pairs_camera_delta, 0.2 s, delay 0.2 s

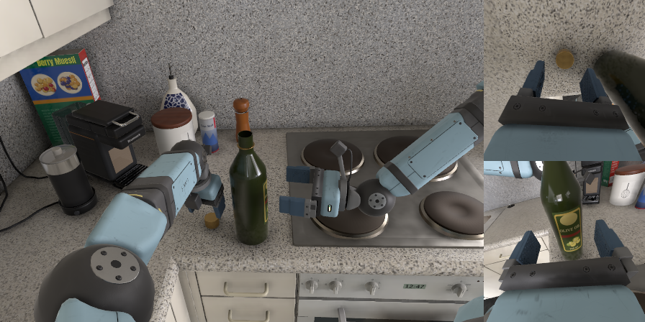R 100 59 723, -97 -8 23, 24 -56 79, 94. L -86 110 819, 15 67 73, 94 14 -32, 62. Camera 613, -7 -82 -56

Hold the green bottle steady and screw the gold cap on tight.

R: position x=+0 y=+0 z=-1 rotation rx=+0.1 ry=+0.0 rz=-0.1 | L: position x=+1 y=+2 z=+2 rotation rx=+0.1 ry=-0.6 rz=-0.6
